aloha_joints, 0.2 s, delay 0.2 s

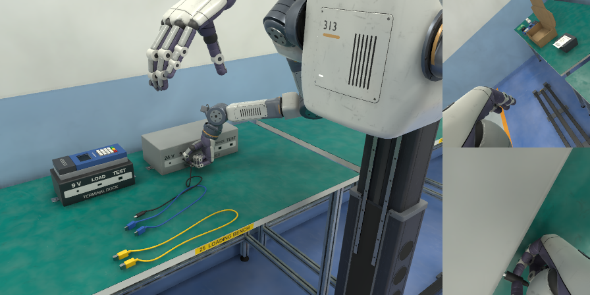R joints -41 11 52 96 46 -56 137, 157 -614 36, 82 -25 -51, -53 -3 -85, 0, tips 14 35 106, 19 54 109, 6 45 63, -10 43 56, -22 42 51. L joints 116 14 -86 111 -99 95 -84, 449 -43 526, 0 0 -100, -100 0 0, 96, tips 15 12 123, 21 -106 124, 4 -106 125, -13 -107 122, -28 -104 102. Torso joints 859. Base. Camera 742 471 677, -51 -75 -43, -82 57 -1
[2.030, 0.247, -1.499, 1.932, -1.731, 1.658, -1.470, 1.00, 0.015, 0.012, 0.123, 0.021, -0.106, 0.124, 0.004, -0.106, 0.125, -0.013, -0.107, 0.122, -0.028, -0.104, 0.102, -0.709, 0.192, 0.908, 1.683, 0.809, -0.979, 2.386, 0.00, 0.014, 0.035, 0.106, 0.019, 0.054, 0.109, 0.006, 0.045, 0.063, -0.010, 0.043, 0.056, -0.022, 0.042, 0.051, 0.859, 0.000, 0.000, 0.000]

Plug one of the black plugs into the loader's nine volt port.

[2.031, 0.237, -1.500, 1.924, -1.731, 1.660, -1.469, 1.00, 0.015, 0.012, 0.123, 0.021, -0.106, 0.124, 0.004, -0.106, 0.125, -0.013, -0.107, 0.122, -0.028, -0.104, 0.102, -0.697, 0.229, 0.920, 1.635, 0.835, -0.976, 2.365, 0.00, 0.021, 0.059, 0.090, 0.025, 0.030, 0.090, 0.006, 0.045, 0.063, -0.011, 0.042, 0.057, -0.022, 0.042, 0.051, 0.859, 0.000, 0.000, 0.000]
